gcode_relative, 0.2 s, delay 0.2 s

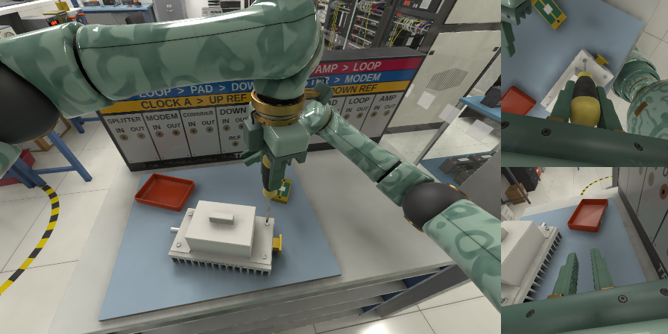R 569 -54 128, -8 88 -46, 100 10 0, 20. L 405 -77 227, -1 0 -100, -98 -19 1, 29. Base. Head -7 44. Camera 162 -10 491, 71 -9 -70, -12 -99 0

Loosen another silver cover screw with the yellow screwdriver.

T2 G91 G1 X0.8 Y0.1 Z0.3 A-0.1 B0.1 C-24.1 S0.0
